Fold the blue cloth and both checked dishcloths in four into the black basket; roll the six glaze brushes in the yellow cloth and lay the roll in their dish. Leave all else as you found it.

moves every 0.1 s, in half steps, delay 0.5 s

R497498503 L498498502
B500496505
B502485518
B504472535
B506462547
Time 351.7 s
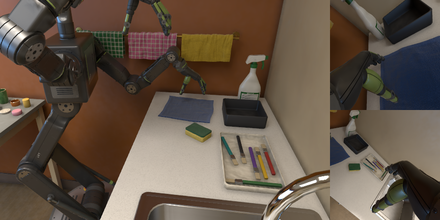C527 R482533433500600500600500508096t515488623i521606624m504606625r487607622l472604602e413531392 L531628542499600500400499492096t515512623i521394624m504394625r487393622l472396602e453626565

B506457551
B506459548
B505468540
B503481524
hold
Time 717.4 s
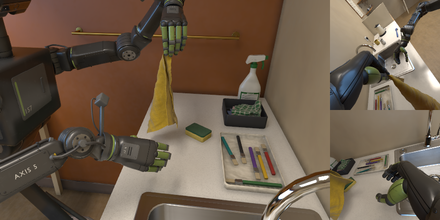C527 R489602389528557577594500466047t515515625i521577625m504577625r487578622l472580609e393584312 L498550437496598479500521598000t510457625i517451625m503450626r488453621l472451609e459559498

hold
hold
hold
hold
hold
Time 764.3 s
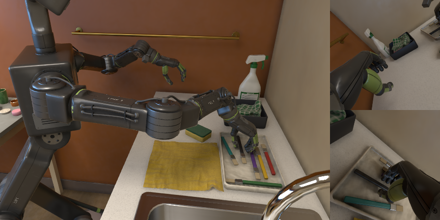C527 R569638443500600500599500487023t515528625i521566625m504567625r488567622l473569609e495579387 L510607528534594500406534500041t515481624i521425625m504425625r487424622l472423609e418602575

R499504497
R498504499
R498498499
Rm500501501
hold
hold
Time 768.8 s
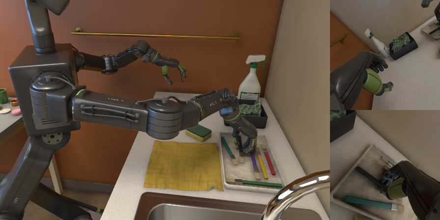C527 R569639443495600501599505487007t516536624i522559626m504558625r487557622l473554609e495579388 L510607528534594500406534500041t515481624i521425625m504425625r487424622l472423609e418602575

R490478497
R490478497
R490478497
R492484498
hold
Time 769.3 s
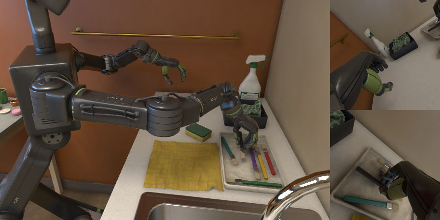C527 R569633442494600501599506487007t516536624i521558625m504558625r487557622l473554609e495577387 L510607528534594500406534500041t515481624i521425625m504425625r487424622l472423609e418602575

hold
R473492492
R448488484
R439486480501498498500e486488451
R439488480
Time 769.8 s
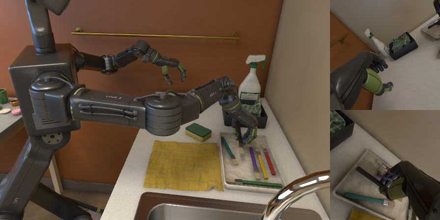C527 R567629442494600501599506487007t516536624i521558625m504558625r487557622l473554609e495575385 L510607528534594500406534500041t515481624i521425625m504425625r487424622l472423609e418602575

R441492481
R442496481499498502500
R442496481
R441496479
R439500475500498500500
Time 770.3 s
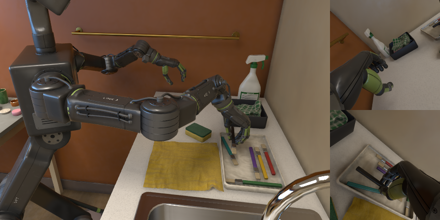C527 R558627439495600501599505488007t516536624i521558625m504558625r487557622l473554609e492573377 L510607528534594500406534500041t515481624i521425625m504425625r487424622l472423609e418602575

R439504475e480498464
R439506475e479498465
R440506478500498500500e478502467
R441510479e477504469
R443512480499498502500
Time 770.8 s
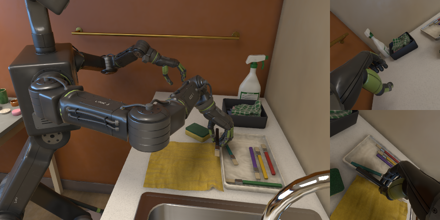C527 R542626434495600501599505489007t516536624i521558625m504558625r487557622l473554609e487573366 L510607528534594500406534500041t515481624i521425625m504425625r487424622l472423609e418602575

R448516484499498502500
R451520487t499511497
R455530492500498500500
R461540494
R477526498
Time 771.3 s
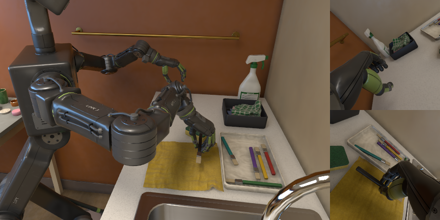C527 R526628427495600501599505490007t516536624i521558625m504558625r487557622l473554609e480573355 L510607528534594500406534500041t515481624i521425625m504425625r487424622l472423609e418602574

R491508500
hold
hold
hold
hold
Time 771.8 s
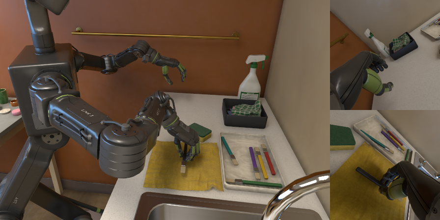C527 R513636424495600501600505492007t515535625i521558625m504558625r487557622l473554609e476577350 L510607528534594500406534500041t515481624i521425625m504425625r487424622l472423609e418602574

hold
R500496500
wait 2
R497498501
hold
R497500501500498500500
R497504501498496499500
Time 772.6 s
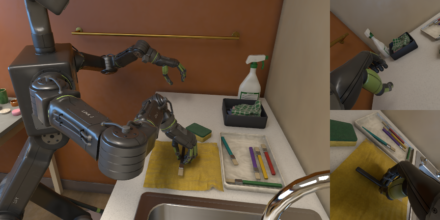C527 R513638424495600501600505492007t515535625i521558625m504558625r487557622l473554609e476577350 L510607528534594500406534500041t515481624i521425625m504425625r487424622l472423609e418602574

R496506498
R498504499
R498504499
R498506499
R498506499
R497506501
R497506501
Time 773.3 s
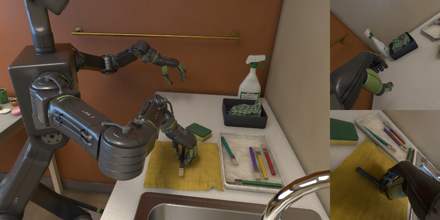C527 R513638424495600500600505494007t515535625i521558625m504558625r487557622l473554609e476578350 L510607528534594500406534500041t515481624i521425625m504425625r487424622l472423609e418602574

R498506499m500498500r501498499
hold
R498498499t501513496m500498499r500499500
hold
hold
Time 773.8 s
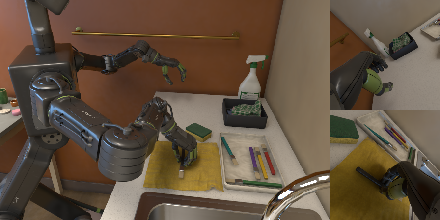C527 R513641424495600500600505494007t515535625i521558625m504558625r487557622l473554609e476578350 L510607528534594500406534500041t515481624i521425625m504425625r487424622l472423609e418602574

hold
R497498501
hold
Rt501511496i500494498
Rt500505499i500497500m500499500
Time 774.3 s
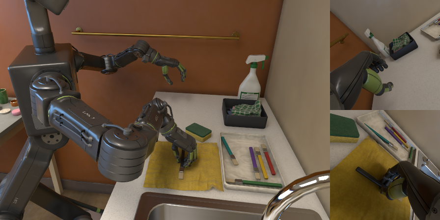C527 R513641424495600500600505494007t515535625i521558625m504558625r487557622l473554609e476579350 L510607528534594500406534500041t515481624i521425625m504425625r487424622l472423609e418602574

R498496499t500499500i500501500m500501500r500501500l500501500
Rt500497500i500502500m500503500r500503500l500503500
Rt500495500i500505500m500505500r500505500l500505500
Rt500494500i500505500r500507500l500511500
Rt500497500m500503500l499509500
hold
Rl500502500
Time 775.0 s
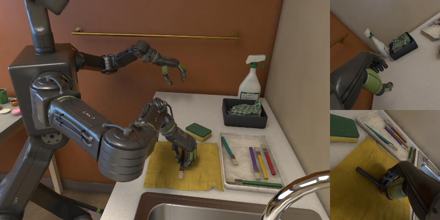C527 R513641424495600500600505494010t515534625i521559626m504559625r487557622l473555609e476579350 L510607528534594500406534500041t515481624i521425625m504425625r487424622l472423609e418602574

Rl500501500
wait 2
R499472502502500501500
R502446501
R513448500
R528464502500502500500
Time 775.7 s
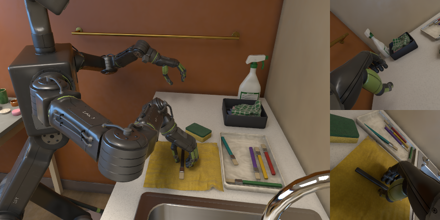C527 R513641424495600500600505494020t515529625i521564626m504564625r487565622l473567609e476579350 L510607528534594500406534500041t515481624i521425625m504425625r487424622l472423609e418602574

R547472503
R564478502500502500500
R573482500
R575484500501502498500e520490523
R571490501
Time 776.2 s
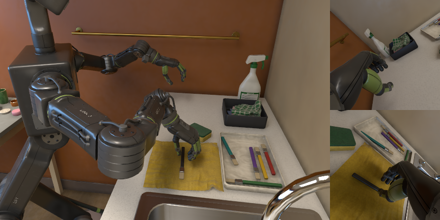C527 R515632424495600501600505493020t515529625i521564626m504564625r487565622l473567609e475576350 L510607528534594500406534500041t515481624i521425625m504425625r487424622l472423609e418602574

R568494501501502498500
R565498502500502500500
R565500502
R565500502499502497500
R565500502501504498500
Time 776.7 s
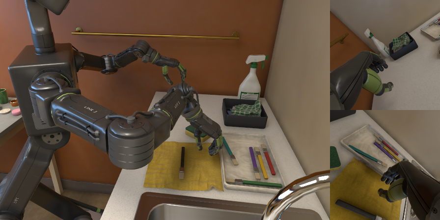C527 R534627424495600501599505491020t515529625i521564626m504564625r487565622l473567609e479574354 L510607528534594500406534500041t515481624i521425625m504425625r487424622l472423609e418602574

R563502503
R561504502e524496543
R557504501499502497500e521498543
R555506502
R548522501500502500500
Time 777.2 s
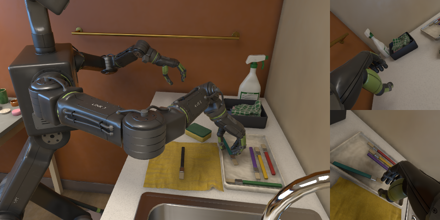C527 R553628425495600501599505490020t515529625i521564626m504564625r487565622l473567609e485574363 L510607528534594500406534500041t515481624i521425625m504425625r487424622l472423609e418602574

R541536497
R523522498
R504506500
hold
hold
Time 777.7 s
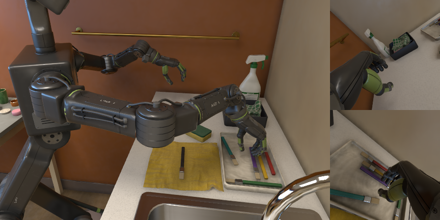C527 R570630425495600501599505488020t515529625i521564626m504564625r487565622l473567609e491575374 L510607528534594500406534500041t515481624i521425625m504425625r487424622l472423609e418602575

hold
hold
R499504497
R498510495498502499500
R498512495
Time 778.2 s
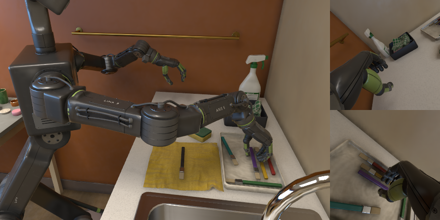C527 R575634425494600501599506487020t515529625i521564626m504564625r487565622l473567609e493578379 L510607528534594500406534500041t515481624i521425625m504425625r487424622l472423609e418602575

R497510496
R497506496
hold
hold
hold
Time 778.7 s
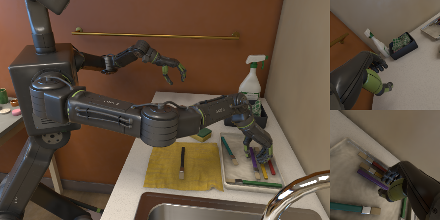C527 R575636424495600500599505486020t515529625i521564626m504564625r487565622l472567609e493578379 L510607528534594500406534500041t515481624i521425625m504425625r487424622l472423609e418602575

R496496500501500498500
R493498501
R491500500
R491500500
R491502500
R490504502
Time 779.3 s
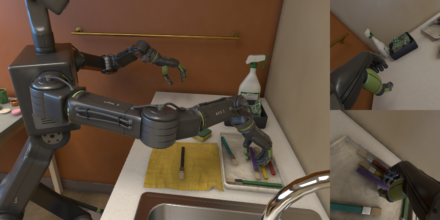C527 R575637424495600500599505486020t515529625i521564626m504564625r487565622l473567609e492579379 L510607528534594500406534500041t515481624i521425625m504425625r487424622l472423609e418602575

R490504502
R493500501
R494500499500502500500
R496500500
hold
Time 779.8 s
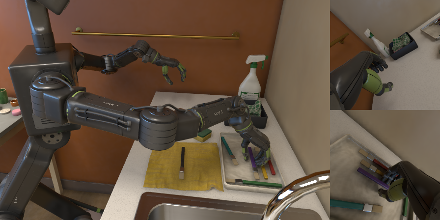C527 R573638424495600501599505486020t515529625i521565626m504564625r487565622l472567609e492580377 L510607528534594500406534500041t515481624i521425625m504425625r487424622l472423609e418602575

hold
Rt500503499i500498499r500496500l500496500
Rt500508498i499496499m500499500
Rt501511497i499494498m500498499r500497500
Rt501510497
Ri500496499r500498500l500497500
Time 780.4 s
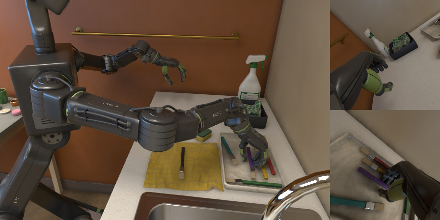C527 R572639424495600501599505486020t515529625i521565626m504564625r487565622l473567609e492580377 L510607528534594500406534500041t515481624i521425625m504425625r487424622l472423609e418602575

Rt500504499
Rr500498499
Rt500504499i500496499m500499500r500497499
Rt500505499i500496499r500498499
hold
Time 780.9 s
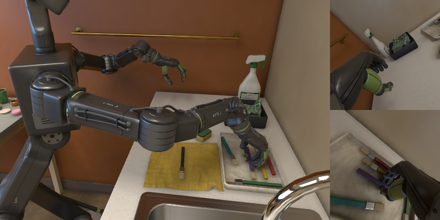C527 R572639424495600501599505486009t516537622i520561624m504562624r487561622l473563609e492580377 L510607528534594500406534500041t515481624i521425625m504425625r487424622l472423609e418602575

Rt500506498i500496499m500499500l500499500
Ri500495499r501500500
hold
Rm500499500
hold
R498494499
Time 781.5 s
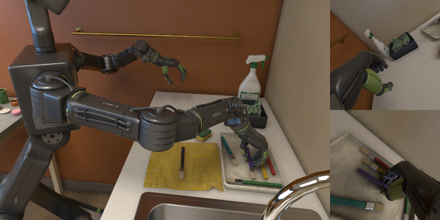C527 R572639424495600501599505486008t516537623i521560625m504561624r487559621l473560609e492580377 L510607528534594500406534500041t515481624i521425625m504425625r487424622l472423609e418602575

R496482498m500498500l500499500
R496474498
R496472500
R491474500t500502500i500499500r500499500
R487476498t499495504i500500502m500497501r499496500l500495500
R492484498
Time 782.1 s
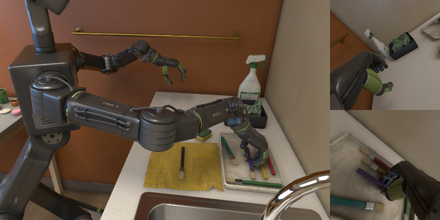C527 R572639424495600501599505486007t516538623i521560625m504561624r488560621l473559609e492580377 L510607528534594500406534500041t515481624i521425625m504425625r487424622l472423609e418602575

R496492500t500498502i500497501m500496501r500495500l500496500
Rt500504500i500494500m500495500r500495500
Rt500502500i500498500m500499500r500501500l500502500
R500500500t500490500i500511499m500510500r500508500l500509500
R500504500i500512500
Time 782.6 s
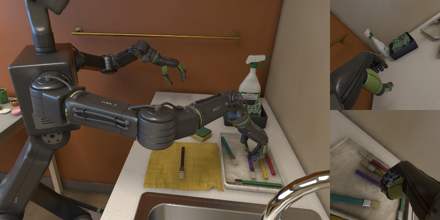C527 R571633424495600501599505486000t515542622i521556625m504559625r488558621l473557609e491577375 L510607528534594500406534500041t515481624i521425625m504425625r487424622l472423609e418602575

R499506502i500509500r500509500l499510500
R501506503t500496500i500503500m500502500r500505500l500506500
R502506501500498500500
R502506501
hold
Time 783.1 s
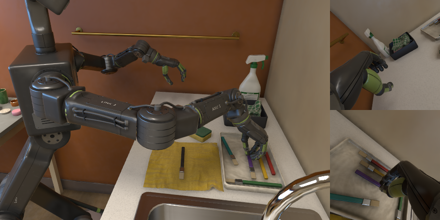C527 R571632424495600501599505486002t515538625i521555626m504557625r487556621l473557609e491577375 L510607528534594500406534500041t515481624i521425625m504425625r487424622l472423609e418602575

R498500499
hold
hold
hold
R498500499
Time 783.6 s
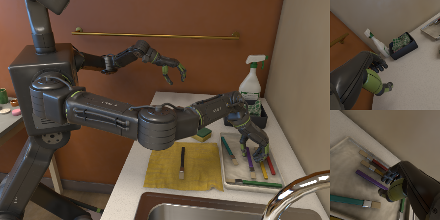C527 R572634424495600501599505486019t515530624i521564626m504564626r487565621l473566609e491578376 L510607528534594500406534500041t515481624i521425625m504425625r487424622l472423609e418602575

R497504501
R496508500
R496510500
R498508499
R497506501
R493506501
R491506500
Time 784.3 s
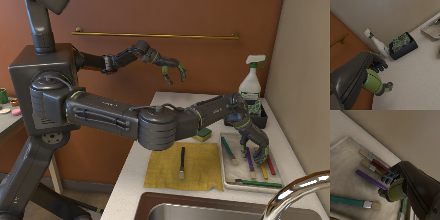C527 R572635424495600501599505486019t515529624i521564626m504564626r487565622l473566609e492579376 L510607528534594500406534500041t515481624i521425625m504425625r487424622l472423609e418602575

R494504499
R496504500
R496504500499500502500
R496504500
R497498501500500500500
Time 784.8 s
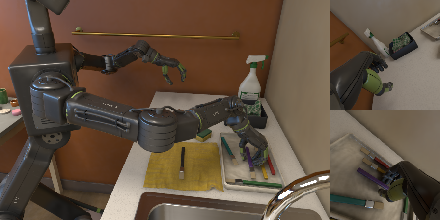C527 R571638425495600501599505487019t515529624i521564626m504564626r487565622l473566609e491580376 L510607528534594500406534500041t515481624i521425625m504425625r487424622l472423609e418602575

hold
hold
hold
hold
Ri500501500
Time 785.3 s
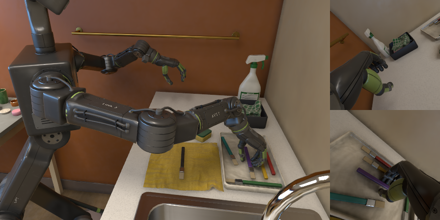C527 R571639425495600501599505486019t515529624i521564625m504564626r487565622l473566609e491581376 L510607528534594500406534500041t515481624i521425625m504425625r487424622l472423609e418602575

R496498498
hold
hold
hold
R497500501
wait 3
Rt500503500i500499500m500499500r500496500l500497500
Rt501507498i500497499m500498499
Rt501511497i500495499m500497499r500497500
Rt501510497i500494499m500497499
Ri500496499r500497500l500496500
Ri500496499m500498500
R498498499i500496499r500497500
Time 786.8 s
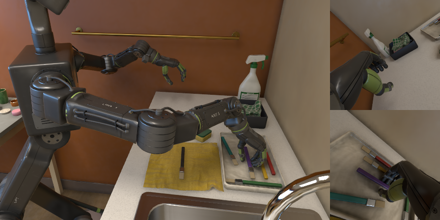C527 R571639425495600501599505486019t515530624i521564625m504564625r487564622l473566609e491581376 L510607528534594500406534500041t515481624i521425625m504425625r487424622l472423609e418602575

Rt500506498m500498499
Ri500496499l500499500
Rt500507498
hold
hold
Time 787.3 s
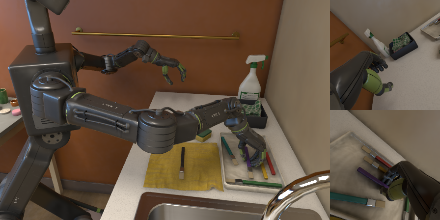C527 R571640425495600501599505486008t516537623i521561625m504561625r487560622l473561609e491581376 L510607528534594500406534500041t515481624i521425625m504425625r487424622l472423609e418602575

hold
hold
hold
hold
hold
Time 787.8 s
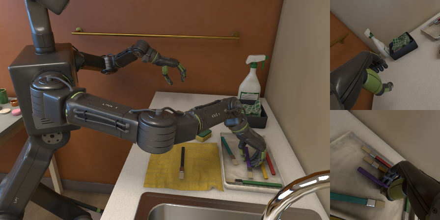C527 R571639425495600501599505486008t516537623i521561625m504560624r487559622l473559609e491581376 L510607528534594500406534500041t515481624i521425625m504425625r487424622l472423609e418602575

R498492499
R498488499
R497486501
R497484501
R497484501i499495498m501498500r501498499l500499500
R497486501
R497490501
hold
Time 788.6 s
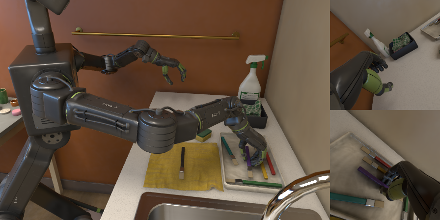C527 R571638424495600501599505486008t516537623i521561625m504560624r487559622l473559609e491580376 L510607528534594500406534500041t515481624i521425625m504425625r487424622l472423609e418602575

hold
R487472498r499500500
R477452498499500497500
R469456496500498496500
R461476494499498497500
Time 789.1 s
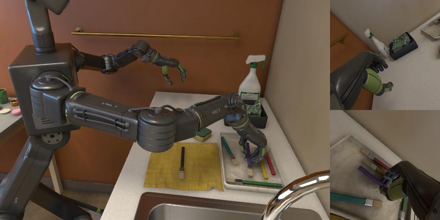C527 R571636425495600501599505486008t516537623i520561624m505560625r488558621l473558609e491579375 L510607528534594500406534500041t515481624i521425625m504425625r487424622l472423609e418602575

R453486495499498497500
R447490499499498497500
R443492499499498497500e483494470
R438492499499498497500e482494469
R436492500499498497500e480498468
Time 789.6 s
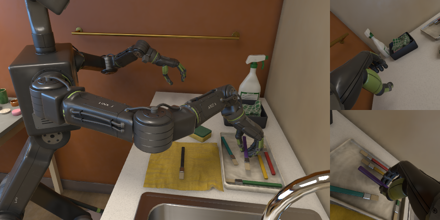C527 R566628424497600500599503487008t516537623i520560624m505560625r487558621l473558609e490577371 L510607528534594500406534500041t515481624i521425625m504425625r487424622l472423609e418602575

R437494501499498497500e483496474
R440496500502498496500
R442498501500498496500
R441498503499498497500
R441502503499498497500
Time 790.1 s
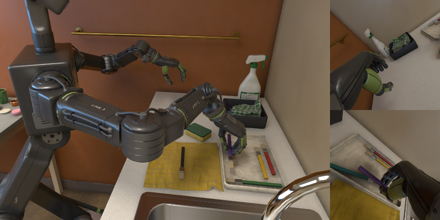C527 R551626423500600500599500489008t516537623i520560624m505560625r487558621l473558609e484575362 L510607528534594500406534500041t515481624i521425625m504425625r487424622l472423609e418602575

R441502503500498496500
R439504502
R441504503499498497500
R443504504500498496500
R445508505500498496500
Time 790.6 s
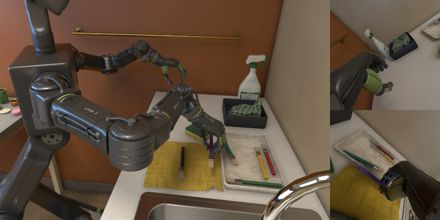C527 R535626424504600500599496491008t516537623i520560624m505560625r487558621l473558609e479575355 L510607528534594500406534500041t515481624i521425625m504425625r487424622l472423609e418602574

R447510504499500497500e499498497
R450512503499500497500e500502500
R454518503498498495500e500512500
R457532502498498495500
R463538502500498496500
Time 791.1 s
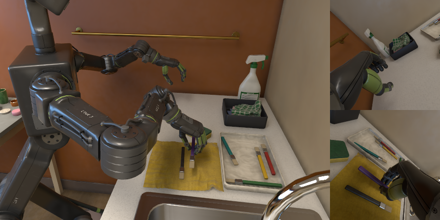C527 R519628425508600500599492492008t516537623i520560624m505560625r487558621l473558609e476577351 L510607528534594500406534500041t515481624i521425625m504425625r487424622l472423609e418602574

R478524500
R491506500
hold
hold
R499500502500496500500
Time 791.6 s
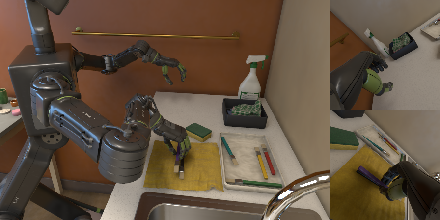C527 R507635425513599499599487494008t516537623i520560624m505560625r487558621l473558609e476580351 L510607528534594500406534500041t515481624i521425625m504425625r487424622l472423609e418602574

R499502502500488500500
R498504499499488502500
R496506498
R497506501500498500500
R497506501
R497504501
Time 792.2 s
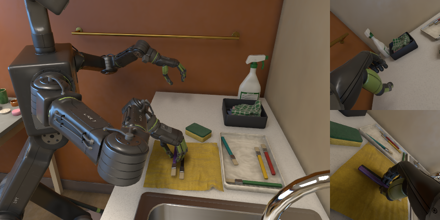C527 R505637426513599499599487496008t516537623i520560624m505560625r487558621l473558609e475582351 L510607528534594500406534500041t515481624i521425625m504425625r487424622l472423609e418602574

R498504499
R498506499i501495499m499497499r501500500
R498506499
R497504501
R497504501
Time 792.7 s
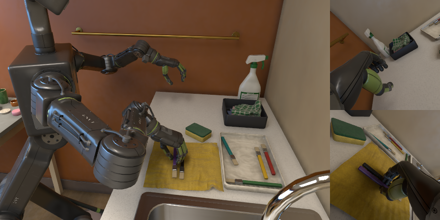C527 R505639425512599500599488501008t516537623i520560624m505560625r487558621l473558609e474582349 L510607528534594500406534500041t515481624i521425625m504425625r487424622l472423609e418602574

R498504499
hold
R498498499
hold
hold
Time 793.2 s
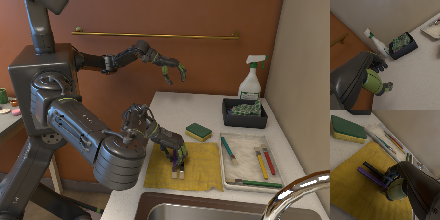C527 R505641425512599500599488501008t516537623i522560625m503560625r488558621l473558609e474583349 L510607528534594500406534500041t515481624i521425625m504425625r487424622l472423609e418602574

R497498501
hold
hold
R498496499i499496499r500501500
Rt500502500i500499500m500499500r500501500
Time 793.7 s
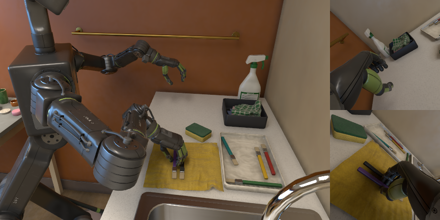C527 R505641425513599500599487501008t516537623i522560625m503560625r488558621l473558609e474583349 L510607528534594500406534500041t515481624i521425625m504425625r487424622l472423609e418602574

Rt500499500i500501500m500501500l500501500
Rt500497500i501503500m500503500r500503500l500503500
hold
Rr500502500
Ri500499500
